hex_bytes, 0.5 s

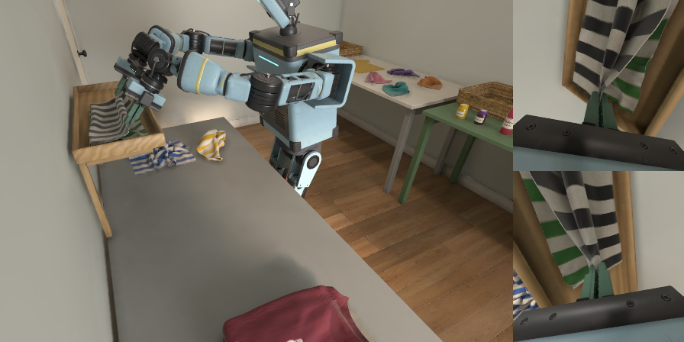R -523 404 1132, -57 77 -28, -69 -64 -35, 3. L -393 400 870, -57 77 -28, 69 64 34, 3. Base. Camera 1611, 0 56 83, 100 0 0

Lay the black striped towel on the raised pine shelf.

7F971D80694E8027F3FCD80A8E780C6AC7FF801FF9800800800
